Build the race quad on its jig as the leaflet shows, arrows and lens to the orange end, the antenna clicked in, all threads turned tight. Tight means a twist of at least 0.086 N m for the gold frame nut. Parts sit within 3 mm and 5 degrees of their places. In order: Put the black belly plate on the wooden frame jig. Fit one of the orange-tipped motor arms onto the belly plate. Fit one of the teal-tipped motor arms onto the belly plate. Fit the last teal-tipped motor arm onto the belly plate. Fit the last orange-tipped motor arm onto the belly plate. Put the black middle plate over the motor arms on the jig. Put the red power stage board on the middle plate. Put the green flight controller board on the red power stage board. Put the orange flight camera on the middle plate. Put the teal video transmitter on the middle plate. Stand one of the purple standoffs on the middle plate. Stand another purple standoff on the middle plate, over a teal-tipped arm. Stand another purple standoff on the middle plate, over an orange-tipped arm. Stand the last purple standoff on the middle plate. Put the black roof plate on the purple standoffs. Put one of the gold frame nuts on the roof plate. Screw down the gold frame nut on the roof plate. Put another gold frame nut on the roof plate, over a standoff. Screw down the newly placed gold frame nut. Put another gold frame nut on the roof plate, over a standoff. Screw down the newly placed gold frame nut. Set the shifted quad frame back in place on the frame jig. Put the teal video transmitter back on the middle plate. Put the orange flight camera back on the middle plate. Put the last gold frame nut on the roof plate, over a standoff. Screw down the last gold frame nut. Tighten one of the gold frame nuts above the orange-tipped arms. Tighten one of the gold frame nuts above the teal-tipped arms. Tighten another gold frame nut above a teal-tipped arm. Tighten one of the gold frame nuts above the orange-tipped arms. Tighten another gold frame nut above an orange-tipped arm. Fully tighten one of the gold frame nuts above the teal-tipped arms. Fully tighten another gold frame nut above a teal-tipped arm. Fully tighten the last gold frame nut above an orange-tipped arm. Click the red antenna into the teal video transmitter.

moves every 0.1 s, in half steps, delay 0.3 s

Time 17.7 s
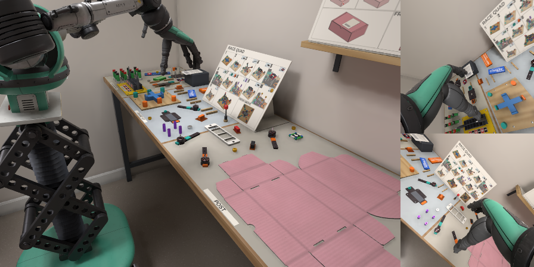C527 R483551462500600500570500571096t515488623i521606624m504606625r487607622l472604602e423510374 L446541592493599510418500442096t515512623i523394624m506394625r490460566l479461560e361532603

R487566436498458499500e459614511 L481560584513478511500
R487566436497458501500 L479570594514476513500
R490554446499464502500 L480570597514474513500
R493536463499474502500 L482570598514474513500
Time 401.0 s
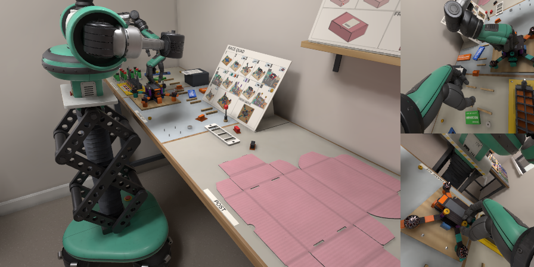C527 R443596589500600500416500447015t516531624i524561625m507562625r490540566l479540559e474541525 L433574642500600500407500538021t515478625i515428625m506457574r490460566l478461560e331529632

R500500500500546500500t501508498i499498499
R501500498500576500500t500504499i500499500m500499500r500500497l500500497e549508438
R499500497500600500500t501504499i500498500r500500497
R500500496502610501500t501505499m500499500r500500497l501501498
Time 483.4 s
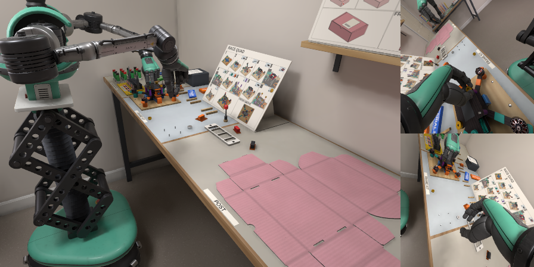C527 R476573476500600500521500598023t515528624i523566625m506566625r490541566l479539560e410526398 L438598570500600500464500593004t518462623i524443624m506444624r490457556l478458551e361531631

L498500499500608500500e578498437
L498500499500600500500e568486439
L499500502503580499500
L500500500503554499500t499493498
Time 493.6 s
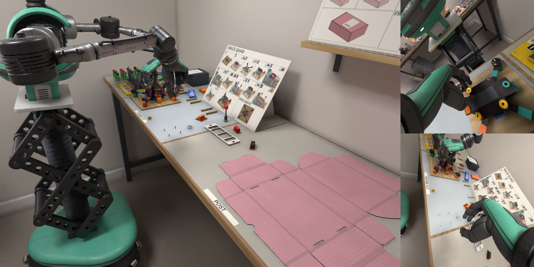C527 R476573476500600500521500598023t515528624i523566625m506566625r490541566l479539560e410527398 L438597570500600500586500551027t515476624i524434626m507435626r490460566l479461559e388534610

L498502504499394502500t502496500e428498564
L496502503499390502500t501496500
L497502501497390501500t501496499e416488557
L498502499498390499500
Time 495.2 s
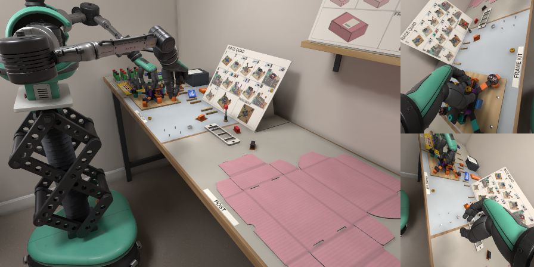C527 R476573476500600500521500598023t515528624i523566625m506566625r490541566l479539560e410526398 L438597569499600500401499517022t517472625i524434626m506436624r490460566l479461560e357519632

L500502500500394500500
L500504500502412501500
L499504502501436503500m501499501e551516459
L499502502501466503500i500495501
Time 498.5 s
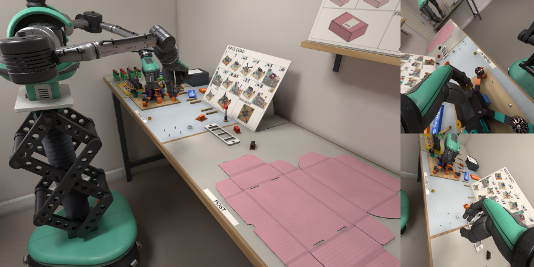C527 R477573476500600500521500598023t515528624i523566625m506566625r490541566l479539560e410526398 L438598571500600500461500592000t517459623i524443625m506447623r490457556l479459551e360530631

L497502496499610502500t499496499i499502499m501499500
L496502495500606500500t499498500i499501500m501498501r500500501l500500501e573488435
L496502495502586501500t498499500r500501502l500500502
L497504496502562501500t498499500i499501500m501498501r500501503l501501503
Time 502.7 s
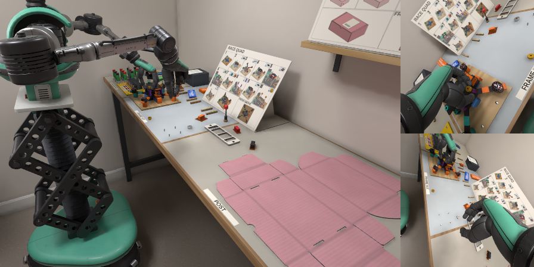C527 R477573476500600500521500598023t515528624i523566625m506566625r490541566l479539560e410527398 L438598569499600499401499486021t516472624i524437625m506435625r490459566l479461559e358531632

Li499497501
Li500496501
L497498501i500497501
hold
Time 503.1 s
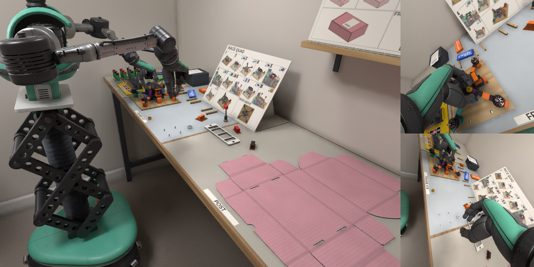C527 R477573476500600500521500598023t515528624i523566625m506566625r490541566l479539560e410527398 L438597569500600499414499448021t516472624i524437624m506436625r490459566l479461559e368536627

Li501494506m501492503
Li502492506m501492503
Li502488507m501492504
Li502488506m502491504
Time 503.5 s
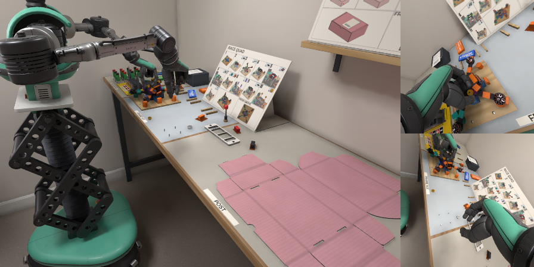C527 R477573476500600500521500598023t515528624i523566625m506566625r490541566l479539560e410527398 L439596570499600500414499448019t515475625i522441620m506440623r490459566l479461559e369535627

Lm502495504
Li501496500
Li500499499m501498504
Li500501499m500499504
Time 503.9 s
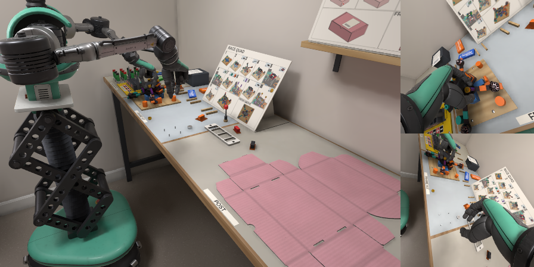C527 R476573476500600500521500598023t515528624i523566625m506566625r490541566l479539559e410527398 L438596570499600501414500448022t515472624i524435627m506435623r490459566l479461559e369535626

Lm500498503
hold
Li500499500
hold
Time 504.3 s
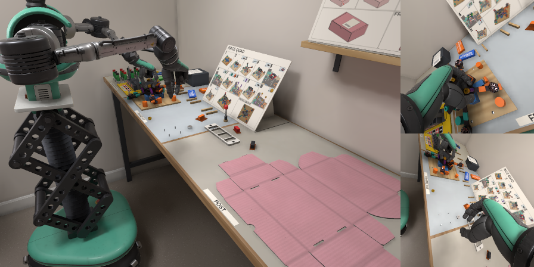C527 R477573476500600500521500598023t515528624i523566625m506566625r490541566l479539560e410527398 L438596570500600501414501448021t515472624i524435626m506437623r490459566l479461559e369535626

hold
hold
Lt500497500i500504500
Lt500495500i500506500m500501500
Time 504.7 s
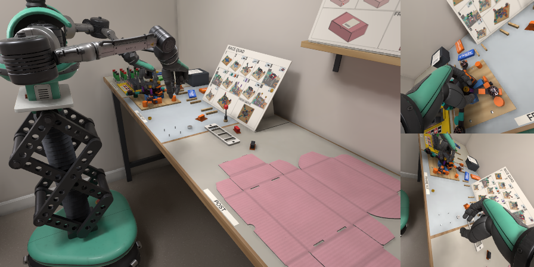C527 R477573476500600500521500598023t515528624i523566625m506566625r490541566l479539560e410527398 L438597570500600500415501448023t515472624i524435626m506434625r490459566l479461559e369535627

Lt499495500i500506500m500501500
Lt499495500i500506500
Lt500496500
Lt500499499i499502499m500501500
Lt501496498i499502498m500503499r500500499l500500499
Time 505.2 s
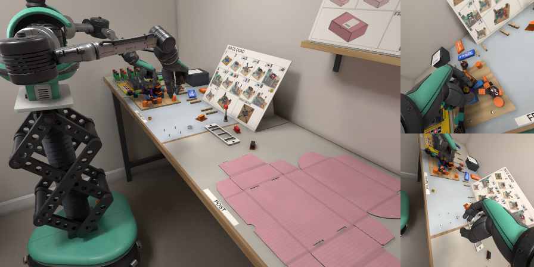C527 R477573476500600500521500598023t515528624i523566625m506566625r490541566l479539560e410527398 L438597570501600500415501448016t515468624i524440626m506434625r490459566l479461559e368535627

Lt501492497i499504498m500505498r500500497l500500497
Lt501492498l501500497
Lr500500497l501499497
Lm500504500r500500497l501499497
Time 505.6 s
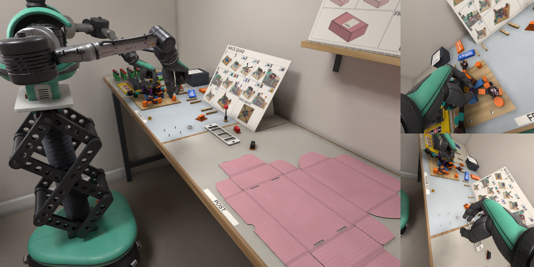C527 R477573476500600500521500598023t515528624i523566625m506566625r490541566l479539560e410527398 L438597570501600500415501448010t515464623i523444625m506435625r490459566l479461559e368535627

L500502500t500497499i500502500
Lr500500497l500500498
Lt500497499i500502500m499503500l500500498
Li499503499r500499497
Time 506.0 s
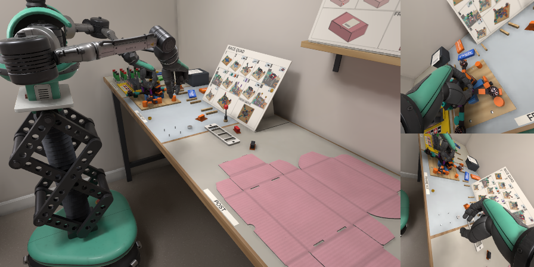C527 R477573476500600500521500598023t515528624i523566625m506566625r490541566l479539560e410527398 L438597570501600500415500448000t516458622i523447624m507438623r490459562l480460555e368536627

Lt500496499l500499498
L497502501499504502500m500503499
L497502501500522500500r499499499e484488509
L498502499500544500500t500498499r499499499l499499499
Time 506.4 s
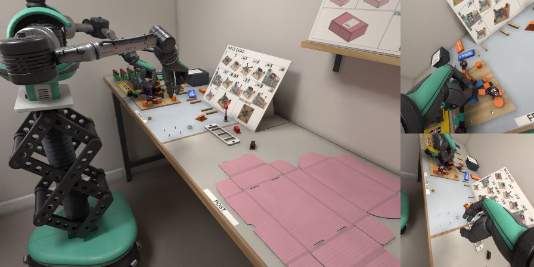C527 R477573476500600500521500598023t515528624i523566625m506566625r490541566l479539560e410527398 L438597570501600500415501448000t516457622i523448624m506440624r491459558l479460553e369536627

L498500499500572500500m500502500
L497500501499594502500r500499499
L499500502500598500500e444474525
L499500502498594499500e466464514
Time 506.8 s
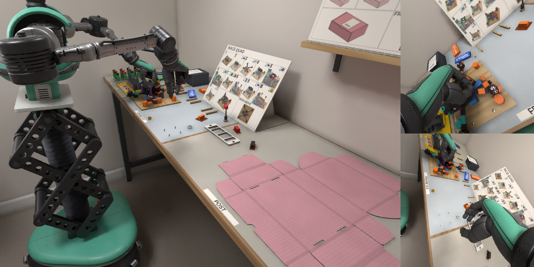C527 R477573476500600500521500598023t515528624i523566625m506566625r490541566l479539559e410526398 L438597570500600500407500462000t515455621i523449624m506441623r490458557l479459551e365534629

L502500501498586499500
L502498501498580499500
L504498502498576499500i500500499
L504496502498576499500
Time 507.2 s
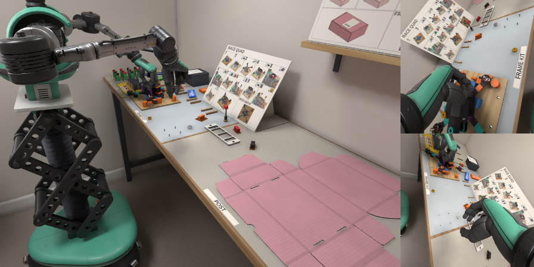C527 R476573476500600500521500598023t515528624i523566625m506566625r490541566l479539560e410527398 L437598569499600501404499529000t515454621i523448624m506443623r490457556l478458551e355529633

L502496501498580499500t500509503i501496501m501499502r500503510l501503509e521546491
L502496501498584499500t500507503i500498501m500497502
L502498501498594499500t500502501i500501500m500499500r500501506l500501505
L503500499498602499500t500494498i499504499m500503498r500499498l500499498
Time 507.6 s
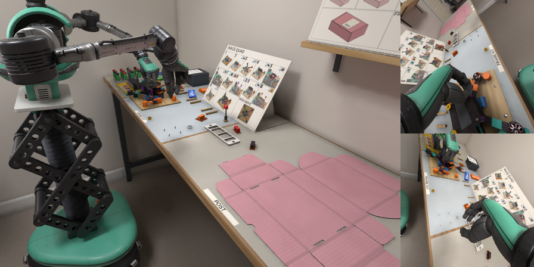C527 R477573476500600500521500598023t515528624i523566625m506566625r490541566l479539560e410527398 L438598570499600501435499576000t515454621i523447624m506443623r490457556l478458551e356528633

L503500499498606499500t500493498r500500497e582514453
L504498500500602500500m500503499r500500497
L504496500500584500500r500500497l501499498
L503498499500560500500t498508502i501498500m500499502r500500504l500501504
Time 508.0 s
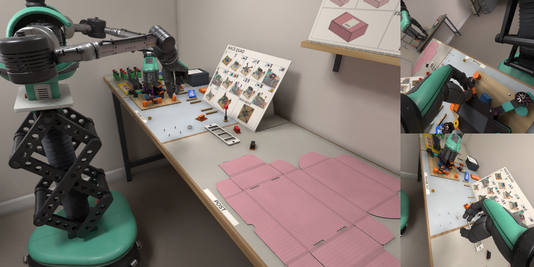C527 R476573476500600500521500598023t515528624i523566625m506566625r490541566l479539559e410526398 L438598570500600500497500600000t517457622i523446624m506442624r490459564l479461557e366537628

L500500500500532500500t499508502
hold
Lt499507502r500500502
Lt500506502
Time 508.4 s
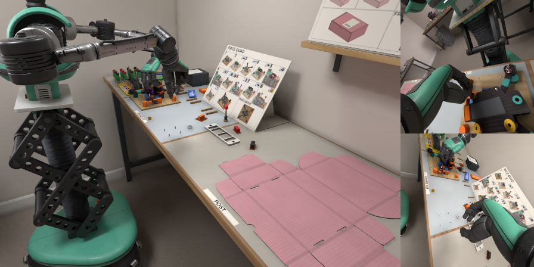C527 R477573476500600500521500598023t515528624i523566625m506566625r490541566l479539559e410527398 L438598570500600499555500584000t516456622i523445625m506444624r490459561l479460556e379538618

Lt500511502i500496500m500496500
Lt500518502i500491501m500491501
Lt500519501m500492500
Lt501515500
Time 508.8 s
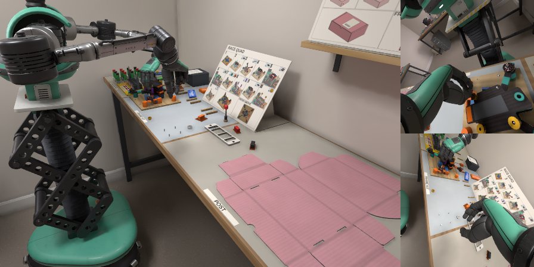C527 R476573476500600500521500598023t515528624i523566625m506566625r490541566l479539560e410527398 L438597570500600499559500581002t515460623i524443625m506443625r490460566l479461560e380538618

Lt501503500
Lt501499500
L500498500500494500500t501496500
L500498500502476501500t501496500e486494513
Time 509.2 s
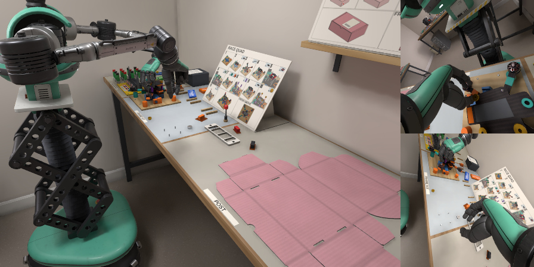C527 R477573476500600500521500598023t515528624i523566625m506566625r490541566l479539560e410527398 L438598570500600500558500581028t514478625i524435626m506435625r490460566l479461560e380538618

L497498501500452500500t501496500
L497498501500424500500t501496500
L497498501500404500500t501496500e427492552
L497498501500396500500
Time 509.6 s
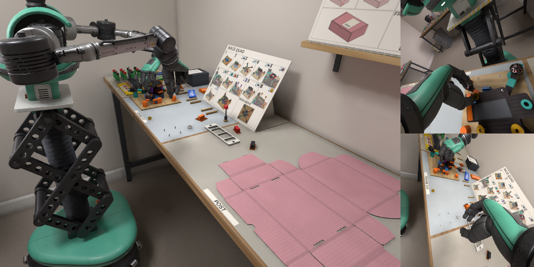C527 R477573476500600500521500598023t515528624i523566625m506566625r490541566l479539560e410527398 L438598570500600500552500585026t515476625i524435626m506435625r490460566l479461560e379538619

L497498501498396499500
L496500500498402499500e433474533
L496500500498410499500t503501500
L498498499498416499500t501501500
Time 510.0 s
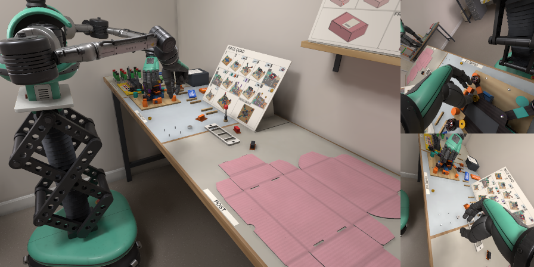C527 R477573476500600500521500598023t515528624i523566625m506566625r490541566l479539560e410527398 L438597570500600501491499600021t513470624i524435626m506435625r490460566l479461560e365536628

L499500497500420500500t500501500e476506508
L499500497500420500500t499501500e480542503
L500500500500412500500e488568496
L502498501501402498500
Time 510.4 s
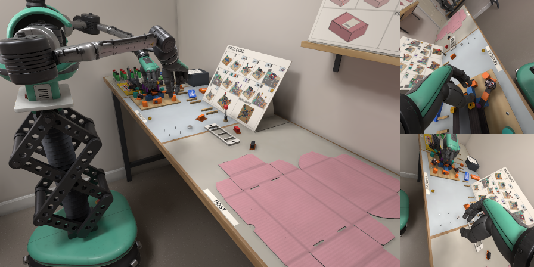C527 R476573476500600500521500598023t515528624i523566625m506566625r490541566l479539560e410527398 L438597570500600500430500572021t516471624i524435626m506435625r490460566l479461560e354531633

L504498502501396498500
L502500501501396498500
L502500501500410500500
L500500500502432501500
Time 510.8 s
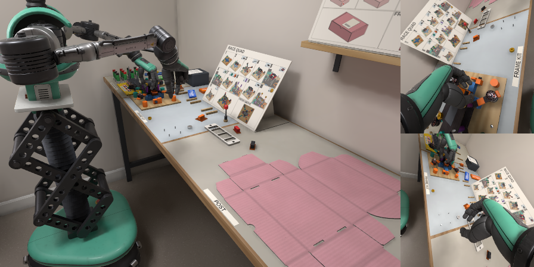C527 R477573476500600500521500598023t515528624i523566625m506566625r490541566l479539560e410527398 L438597570499600500401499516022t515471624i524435626m506435625r490460566l479461560e353541633

L499502502502460501500
Lm500500501
Lm500500501
hold
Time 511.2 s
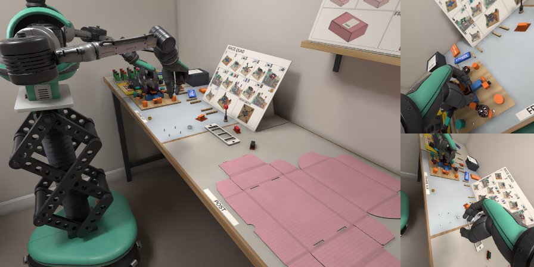C527 R477573476500600500521500598023t515528624i523566625m506566625r490541566l479539559e410527398 L438597569501600500411500454022t515472624i524435626m506434625r490460566l479461560e364547627

Lt500498500i500504499m500502500
Lt500495500i500507499m500505500
L499504502m500505500
Lt500495500i500504500m500505500
